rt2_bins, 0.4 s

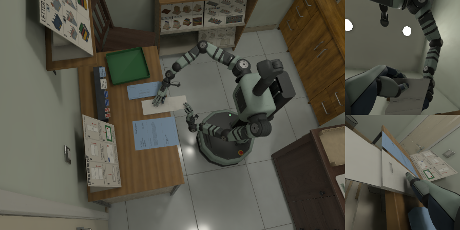R 604 -203 795, 16 17 -97, 63 74 23, 26, tips 47 87 62, 23 121 81, 4 130 85, -15 122 81. L 443 -125 810, 45 -86 25, 19 -18 -96, 0, tips 14 -43 102, 21 -53 105, 5 -52 106, -8 -36 47. Base. Camera 804 616 2589, -13 -35 -93, -98 19 7

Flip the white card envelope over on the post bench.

0 128 128 128 128 128 128 221 128 128 128 128 128 128 127 127 128 128 128 128 126 128 131 127 129 128 255 130 131 129 129 122 130 128 123 130 128 128 128 128 128 128
